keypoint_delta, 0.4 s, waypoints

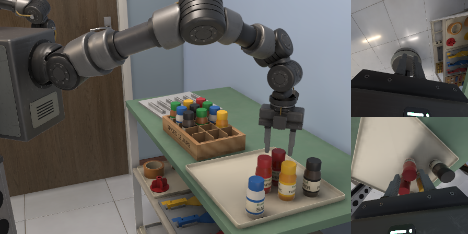R 272 484 980, 0 100 0, 93 0 -36, 50. L -526 443 1590, 0 100 0, 99 0 -16, 16. Base. Camera 1375, -1 36 93, 100 2 0

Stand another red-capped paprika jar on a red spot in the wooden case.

R500514500502500500502500500 L500500500500500500500500500 B500500500
